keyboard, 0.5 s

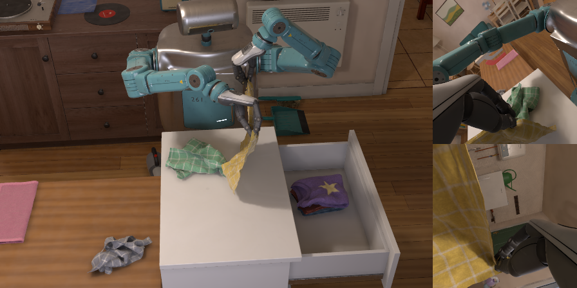R 87 1083 1330, 27 72 -64, 88 -46 -15, 0, tips 13 40 125, 21 49 125, 4 49 125. L 75 1081 1593, 10 99 2, 98 -10 18, 0, tips 15 -38 125, 21 -49 125, 4 -47 126. Base. Camera 1600, -1 65 76, 100 2 0

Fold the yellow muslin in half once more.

R> a59 f3 s3 i4 q1 j1 L> a59 f4 s2
